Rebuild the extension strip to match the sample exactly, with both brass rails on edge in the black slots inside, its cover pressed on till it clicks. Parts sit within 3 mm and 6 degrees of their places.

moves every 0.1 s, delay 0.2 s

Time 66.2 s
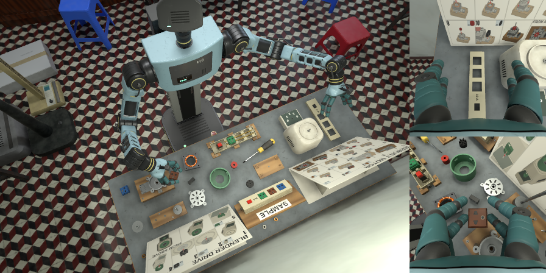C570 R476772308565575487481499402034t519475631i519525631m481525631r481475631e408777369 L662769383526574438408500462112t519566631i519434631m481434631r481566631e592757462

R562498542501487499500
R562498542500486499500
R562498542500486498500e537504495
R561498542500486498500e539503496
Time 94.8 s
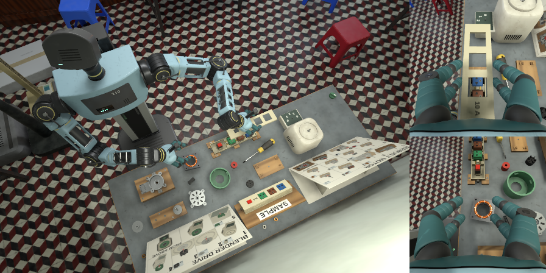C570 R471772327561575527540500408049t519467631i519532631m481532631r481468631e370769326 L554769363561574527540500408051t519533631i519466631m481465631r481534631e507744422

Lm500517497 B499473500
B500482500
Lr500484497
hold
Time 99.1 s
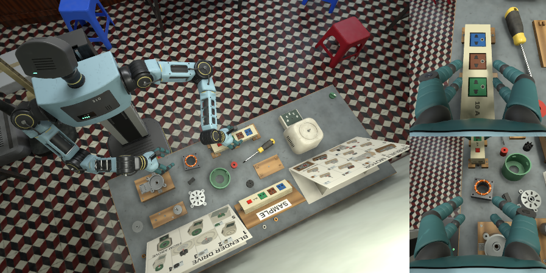C570 R458772321561575527540500408049t519467631i519532631m481532631r481468631e359769321 L540797357561575526540500408051t519533631i519466631m481466631r481534631e497741417

hold
Lt500508500i500492500m500513497r500486497
Lm500512498r500487498
Lm500511498r500488498
Lm500509499r500489498
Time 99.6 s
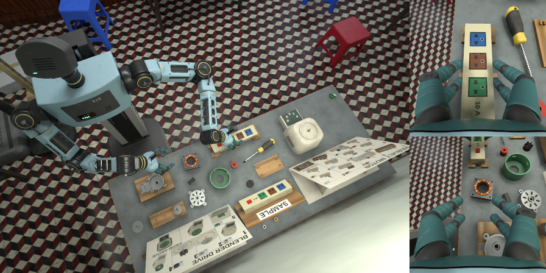C570 R458772321561575527540500408049t519467631i519532631m481532631r481468631e359769321 L540797357561575526540500408057t519537631i519464631m481466631r481535631e497741417

Lm500508499r500491498
Lm500507499r500492499
Lm500505499r500493499
Lm500504499r500494499
Lm500503499r500495499
Lm500502500r500496500
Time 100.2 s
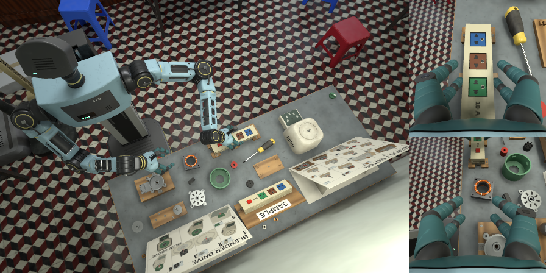C570 R458772321561575527540500408049t519467631i519532631m481532631r481468631e359769321 L540797357561575526540500408066t519541631i519459631m481465631r481536631e497741417

Lm500501500r500497500
Lm500499500r500498500
Lm500498500r500499500
Lm500498500r500500501
Lm500496500r500501500
Lm500496500r500502500
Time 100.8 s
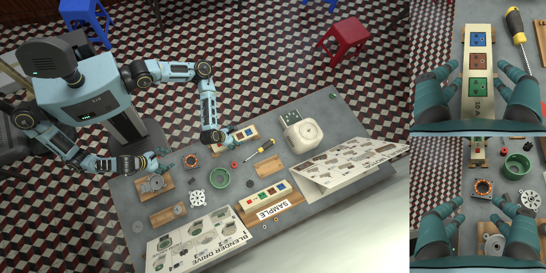C570 R458772321561575527540500408049t519467631i519532631m481532631r481468631e359769321 L540797357561575526540500408066t519541631i519459631m481463631r481536631e497741417

Lm500496500r500502500
Lr500503500
Lr500503500
Lr500503500
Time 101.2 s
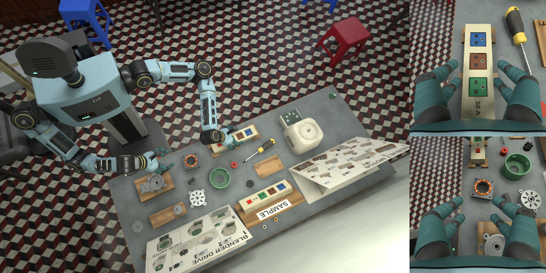C570 R458772321561575527540500408049t519467631i519532631m481532631r481468631e359769321 L540797357561575526540500408066t519541631i519459631m481459631r481540631e497741417

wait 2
L498494500
L499489500
L501484501
L504483502
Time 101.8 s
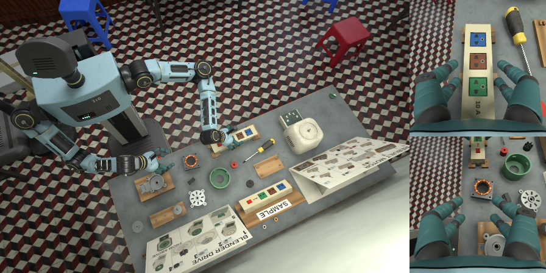C570 R458772321561575527540500408049t519467631i519532631m481532631r481468631e359769321 L540795357561575526540500408066t519541631i519459631m481459631r481541631e497740418

hold
L502493501
hold
hold
